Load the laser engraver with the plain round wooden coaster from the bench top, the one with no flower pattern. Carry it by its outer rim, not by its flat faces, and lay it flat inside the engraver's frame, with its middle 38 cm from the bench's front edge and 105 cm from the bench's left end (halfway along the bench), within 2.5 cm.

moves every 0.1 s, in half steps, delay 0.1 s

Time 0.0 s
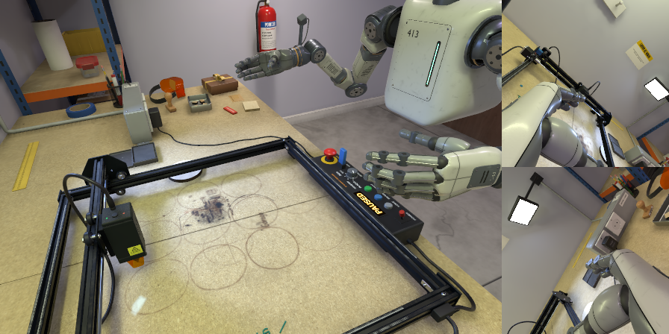C534 R501560474444506417419515556096t515488623i521606624m504606625r487607622l472604602e596595526 L554559349429505570571504571096t515512623i521394624m504394625r487393622l472396602e655590366

hold
R500498500 L500498500
Re490508503 Le500506494
R500500500e483516504 L500500500e500512489
Re483516506 Le500512489
R497500501 L500500500
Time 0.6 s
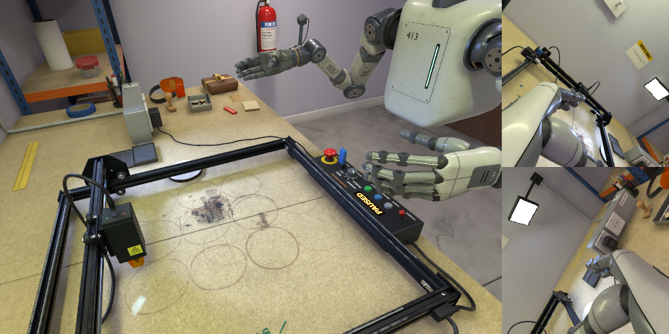C534 R502560473444506417419515556096t515488623i521606624m504606625r487607622l472604602e594597527 L554559349429505570571504571096t515512623i521394624m504394625r487393622l472396602e655591365

hold
R500500500
hold
hold
hold
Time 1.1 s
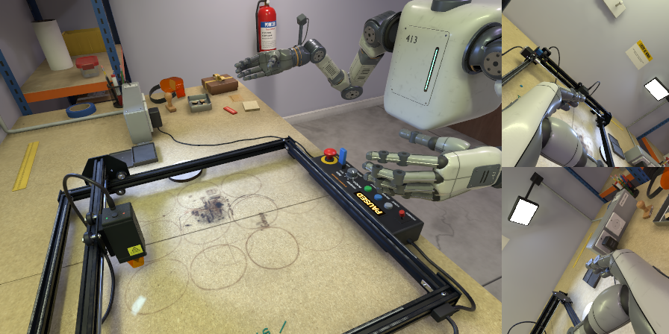C534 R501560474444506417419515556096t515488623i521606624m504606625r487607622l472604602e593598527 L554559349429505570571505571096t515512623i521394624m504394625r487393622l472396602e655592364

Rt500497499i500504498m500502499
Rt499489495i500513494m500508496r500505498l500502499
Rt498482490i500520487m500517490r500511493l499507495
Rt502481486i500520485m500518487r500520487l498515488
Rt500486488i500513489m500511490r500515489l498516485
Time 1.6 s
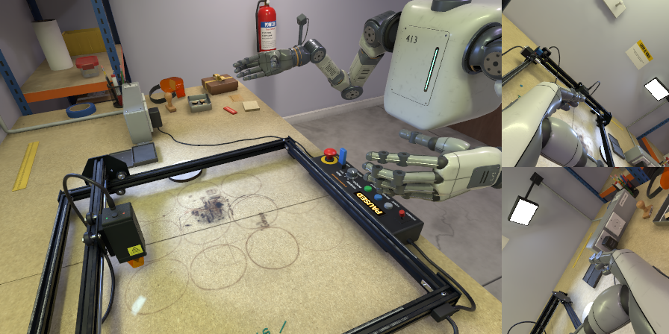C534 R501560474444506417419515556096t514474616i521620617m504618619r487614617l471608600e593598527 L554559349429505570571505571096t515512623i521394624m504394625r487393622l472396602e655592364

Rt501493492i500507493m500509492
Rt498497497r500506494
Rt500499499l500504496
Rt500503504i500493506m500494506r500493505l501494505
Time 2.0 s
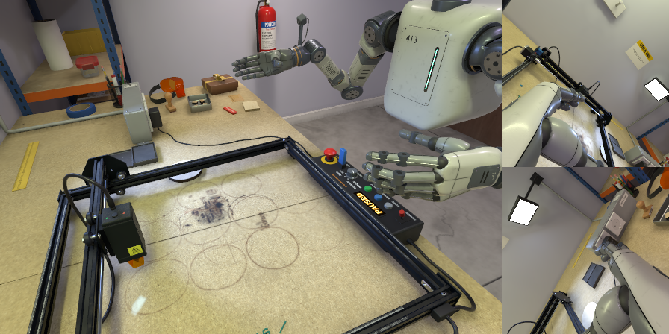C534 R501560474444506417419515556096t514464607i521630607m504630609r487628606l470620589e593598527 L554559349429505570571505571096t515512623i521394624m504394625r487393622l472396602e655592364

R497500497502498501500t501512509i500488510m500488510r500488510l501495505
R493502491504496500500t501512509i500487510m500487510r500489509
R486504481509494499500t500511507i500494504m500494504r500495504l501498503
R478504474511492500500t500504504m500499500r500497502l501496503
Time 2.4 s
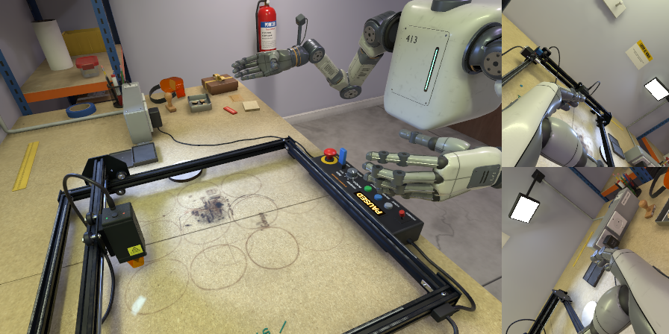C534 R500561472446508416418514555096t515475615i521618617m504618619r487618615l471616593e592597528 L554559349429505570571505571096t515512623i521394624m504394625r487393622l472396602e655592364

R471506465515488500500t500501500i500496502m500498500
R463510457520486499500t500493496i500497502m500497502l500499501
R455514450525484501500t500499499
R453518445528480500500t500503502i500501500m500501500
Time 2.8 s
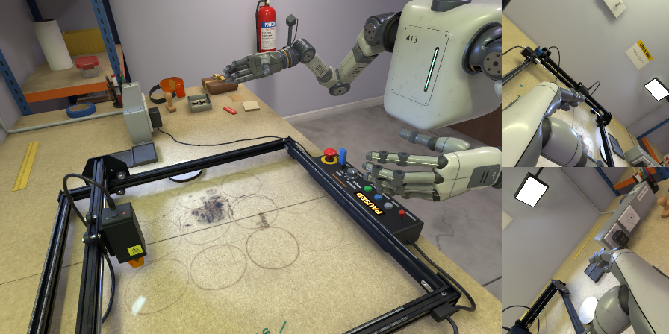C534 R493563464454519413413507548096t515474616i521615619m504616619r487616616l473611598e581594529 L554559349429505570571505571096t515512623i521394624m504394625r487393622l472396602e655592364

R451522444529478499500t500513505i500495502m500498500
R451524446530480499500t500501500i500500501m500499500
R452528448532480502500t500501500i500499500m500500501
R453530451530478499500t500496499i500502499
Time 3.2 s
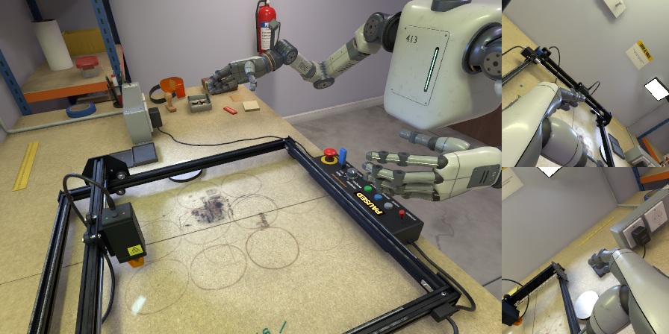C534 R483569452468538413406498534096t515481619i521614620m504615620r487616616l472612597e565586528 L554559349429505570571505571096t515512623i521394624m504394625r487393622l472396602e655592364

R451534455530478499500
R452536457530478501500
R454538458530478501500m500499500
R454538460530478499500
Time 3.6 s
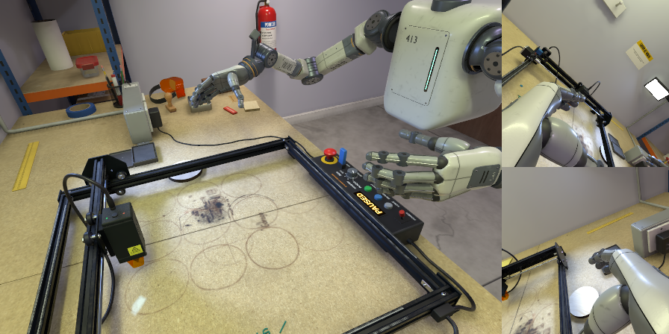C534 R473577443482557420402493517096t515479618i521614619m504616620r487616616l472612597e552580522 L554559349429505570571505571096t515512623i521394624m504394625r487393622l472396602e655592364

R453542462530478499500
R453544466530480501500
R454546469530480501500
R454546471530480501500
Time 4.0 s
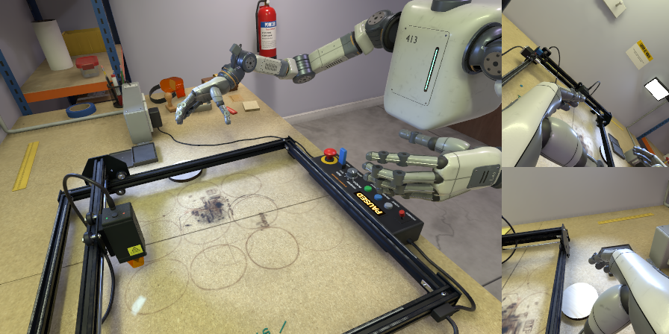C534 R463587436494574433400491499096t515479618i521614619m504615620r487616616l472612597e543574511 L554559349429505570571505571096t515512623i521394624m504394625r487393622l472396602e655592364

R456544476528480500500
R461542480526482500500
R464538481522484500500
R469532486519486501500
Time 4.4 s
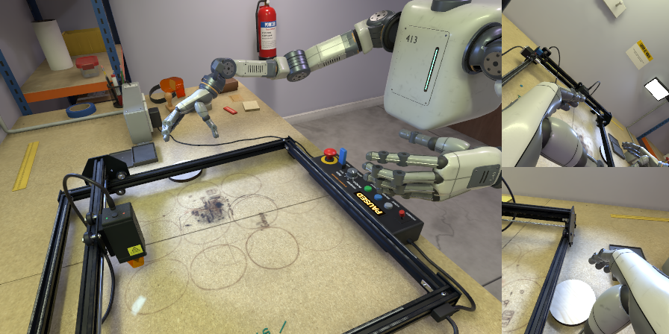C534 R454597432503586449402494483096t515479618i521614619m504615620r487616616l472612597e536567497 L554559349429505570571505571096t515512623i521394624m504394625r487393622l472396602e655592364

R476526490514490501500
R481520493513492501500
R487512495508494501500
R493506495506496500500
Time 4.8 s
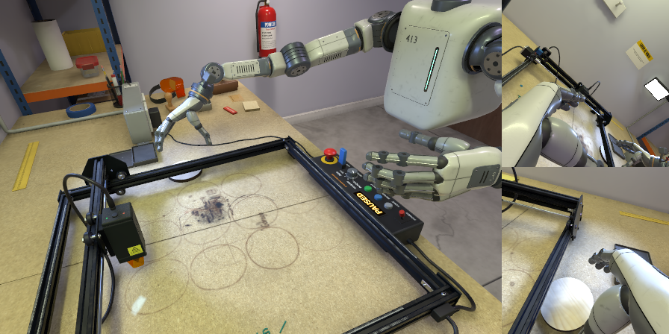C534 R450602431507591458403496475096t515479618i521614619m504615620r487616616l472612597e532559483 L554559349429505570571505571096t515512623i521394624m504394625r487393622l472396602e655592364

R496504499
hold
R500502500
hold
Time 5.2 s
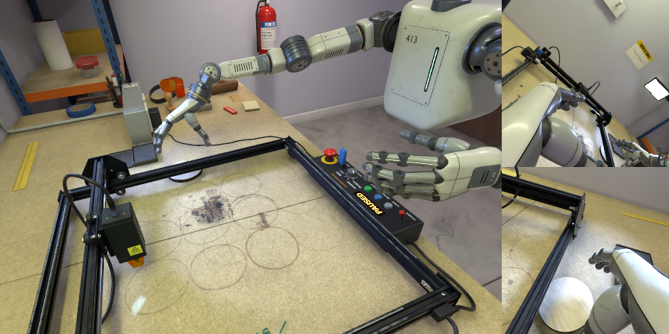C534 R449603431507591460404496474096t515479618i521614619m504615620r487616616l472612597e532553477 L554559349429505570571505571096t515512623i521394624m504394625r487393622l472396602e655592364

hold
hold
R500498500e498512510 L500498500e500504496
Re499520514 Le499506491
Re499520513 Le501508487
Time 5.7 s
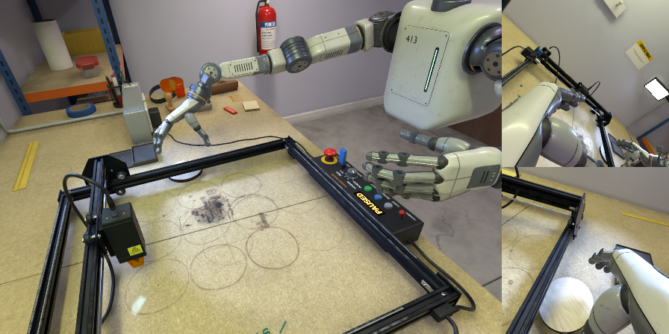C534 R449603431507591460404496474096t515479618i521614619m504615620r487616616l472612597e532554478 L554559349429505570571504571096t515512623i521394624m504394625r487393622l472396602e655592364

Re498522510 Le499512487
R500498500e497524512 Le499516482
Re497526512 L500498500e499518480
Re496526509 Le498518478
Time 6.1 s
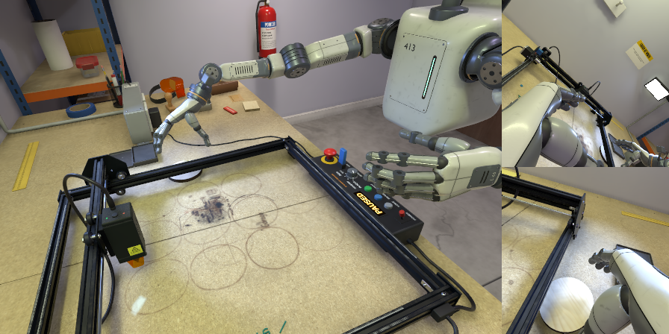C534 R449603431507591460404496474096t515479618i521614619m504615620r487616616l472612597e532559480 L554559349429505571571504571096t515512623i521394624m504394625r487393622l472396602e655595361

Re498526506 Le496518477
Re499524504 Le496518477
Re499524504 L500500500e496518479
Re499522504 Le497516480
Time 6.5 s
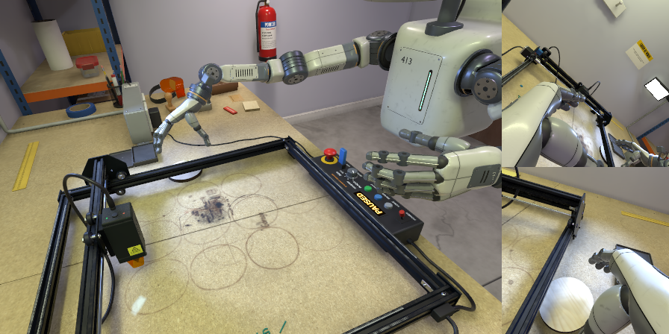C534 R449603431507591460404496474096t515479618i521614619m504615620r487616616l472612597e531565481 L554558349429505571571505571096t515512623i521394624m504394625r487393622l472396602e654599356

R500500500e499510502 Le499506491
Re497528501 L501504498e499518476
Re497522501 Le498514478
Re498508499 Le502504490
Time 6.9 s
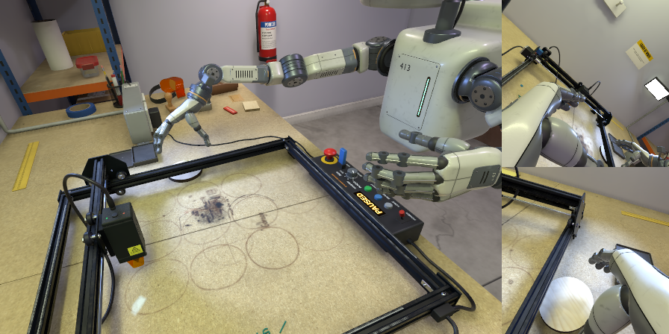C534 R449603431507591460404496474096t515479618i521614619m504615620r487616616l472612597e531567482 L554559349429505571571504570096t515512623i521394624m504394625r487393622l472396602e654601354

Re498524499 Le500514478
R500502500e499516502 Le499510487
R500500500e498518499 L500500500e497512481
Re498516499 Le499512482
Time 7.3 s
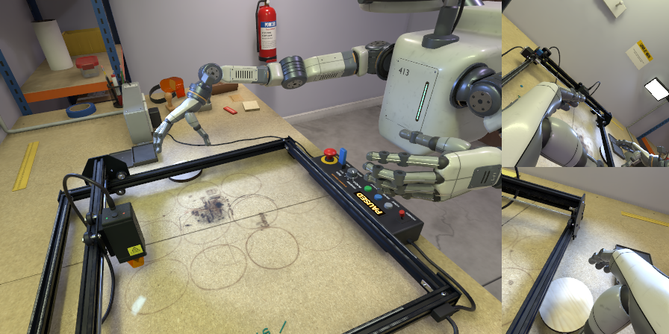C534 R449603431507591460404496474096t515479618i521614619m504615620r487616616l472612597e531569482 L554558349429505571571505571096t515512623i521394624m504394625r487393622l472396602e653602352

hold
hold
hold
hold
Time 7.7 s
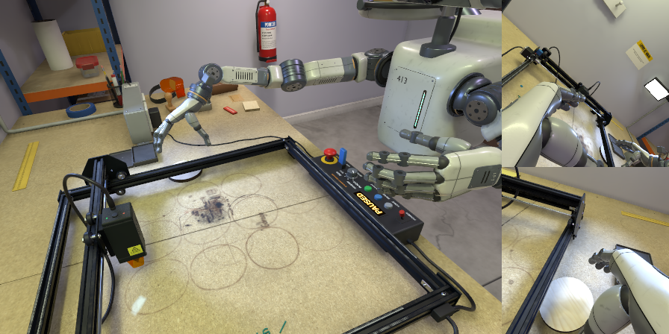C534 R449603431507591460404496474096t515479618i521614619m504615620r487616616l472612597e531570481 L554558349429505571571505570096t515512623i521394624m504394625r487393622l472396602e653603350

hold
R501502498i500501500m500501500
R501508492504500501500t499497498i500504497m500504497r500503498l500504497
R502516484509502504500t498497497
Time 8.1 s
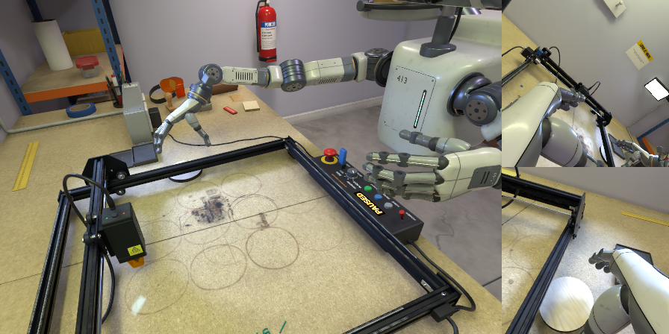C534 R449604431507591460404496474096t515478618i521615619m504616620r487616616l472612596e531571481 L554559349429505571571505570096t515512623i521394624m504394625r487393622l472396602e653604350

R503530475517502505500t497497498r500503498
R505544472524504505500t501499499
R504548474523504507500
R503548482521504506500
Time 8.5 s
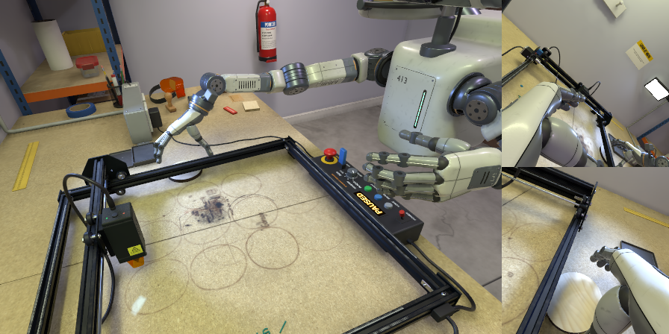C534 R450611426503596473403496475096t514476616i521618616m504619617r487619614l472615594e531572477 L554559349429505571571505570096t515512623i521394624m504394625r487393622l472396602e653604350

R502542490519502506500
R501532492516502504500
R500522496510502502500
R501512498506500502500
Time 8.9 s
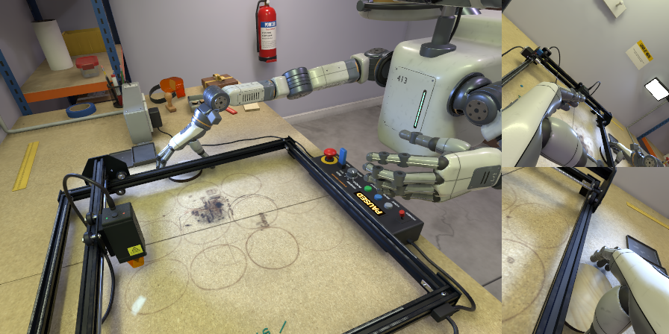C534 R450619424499599486403496477096t515475616i521618616m504619617r487620614l472615594e533573470 L554559349429505571571505570096t515512623i521394624m504394625r487393622l472396602e653604350

R500514500
Rt501500500
hold
hold
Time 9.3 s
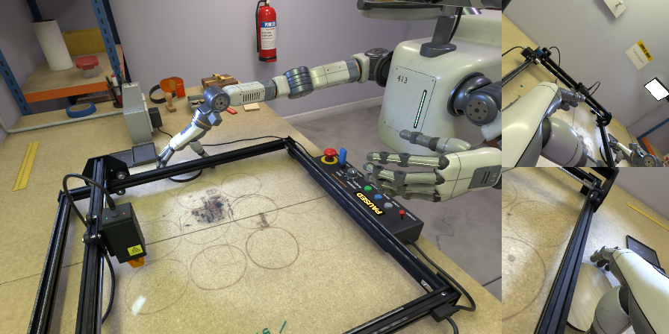C534 R450619424500599487403497476096t515475616i521618616m504619617r487620614l472615594e533572469 L554559349429505571571505570096t515512623i521394624m504394625r487393622l472396602e653604350

R498498499t500501502i500496503m500496503r500496503l499498502
R498486499t500505503m500495503r500495504l499495504
R496484499i500496503m500495503r500494504
Rt500505502i500495503m500495503r500493504l500496503
Ri500495503m500496503r500493503l500495503
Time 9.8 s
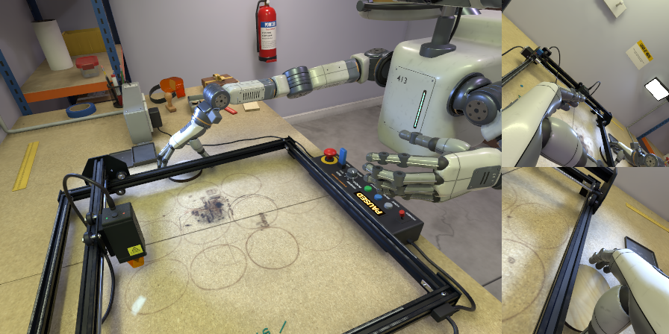C534 R450617424499599487403496476096t515479618i521615619m504614620r487615618l472610598e533572470 L554559349429505571571505570096t515512623i521394624m504394625r487393622l472396602e653604350

Ri500495503m500496503r500494503l500495503
Rt500501501i500495503m500495503r500495502l500496503
Rt500504502i500495502m500495502r500496501l500497502
Rt500504502i500494502m500494501r500495500
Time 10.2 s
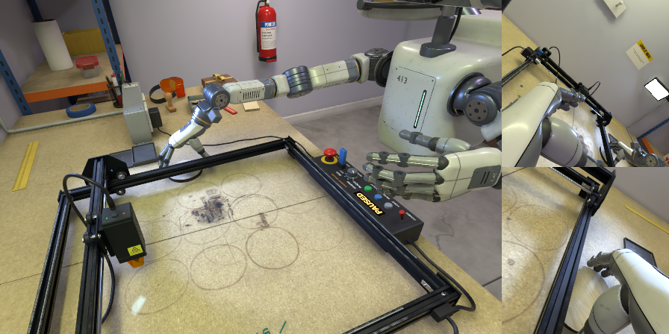C534 R450616424499599487403496476096t515482620i521609623m504609624r488607621l471605601e533572470 L554559349429505571571505570096t515512623i521394624m504394625r487393622l472396602e653604350

Rt500505503i500496502m500495501r500495500l501498501
Ri500499501m500494500r500495500
Rt500504502i500492501m500495500r500495500
Rt500505502i500493501m500495500r500495500
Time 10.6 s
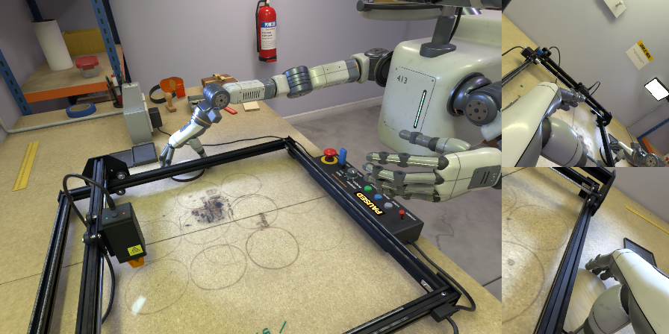C534 R450617424499599487403496476096t515487622i521604625m504603625r488601622l472603603e533572470 L554559349429505571571505570096t515512623i521394624m504394625r487393622l472396602e653604350

Ri500495500m500499500r500495500
Rt500505501i500500501m500499500r500498500l500494503
Rt500514503i500495501m500497500
Rt500523504i500489502m500494500l500495503
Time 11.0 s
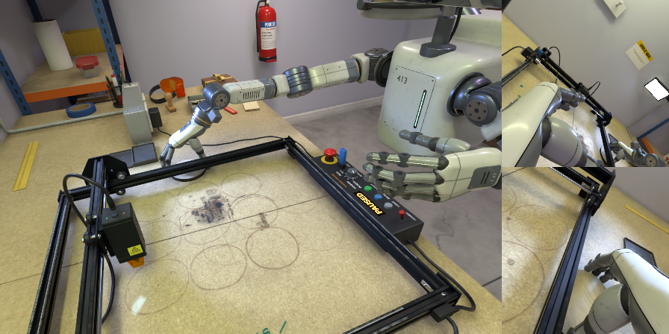C534 R450616424499599487403496476096t515488623i521600625m504600625r488595622l472601604e533572470 L554559349429505571571505570096t515512623i521394624m504394625r487393622l472396602e653604350

Rt500523504i500487502m500492501r500496500
Rt500525504i499484501m500489500l500496502
Rr500495501
hold
